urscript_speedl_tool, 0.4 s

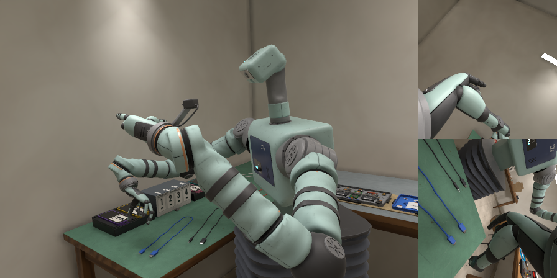R -262 448 1032, -14 94 -31, 90 -1 -43, 44, tips 13 0 103, 13 76 102, 5 37 63. L -156 70 719, -11 -5 99, 97 21 12, 61, tips 13 11 103, 13 -89 104, 5 -37 63. Base. Camera 566, -1 17 99, 100 5 0

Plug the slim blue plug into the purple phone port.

speedl(in_tool([0.033, 0.000, 0.092, 0.02, -0.01, -0.01]), a=5) # right
rq_move(196) # right
set_thumb([0.003, 0.036, -0.017]) # right
set_index([0.003, -0.032, -0.010]) # right
set_middle([0.000, 0.000, 0.000]) # right
speedl(in_tool([0.000, 0.000, 0.000, 0.00, 0.00, 0.00]), a=5) # left
rq_move(64) # left
set_thumb([0.000, 0.000, 0.000]) # left
set_index([0.000, 0.000, 0.000]) # left
set_middle([0.000, 0.000, 0.000]) # left
set_base([0.000, 0.000, 0.000])
